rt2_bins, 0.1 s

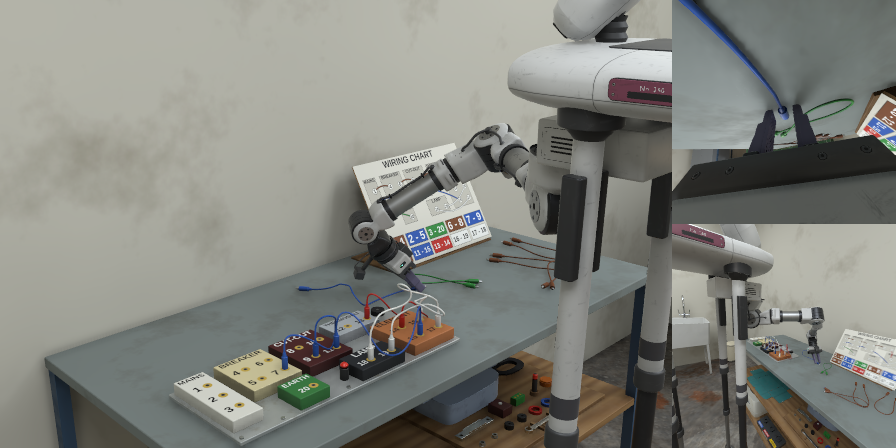R 721 -136 16, -21 -61 -77, 95 -32 -1, 25. Base. Camera -550 1295 772, 70 -64 -30, -68 -73 -2

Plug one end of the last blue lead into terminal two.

0 128 128 128 128 128 128 196 128 128 128
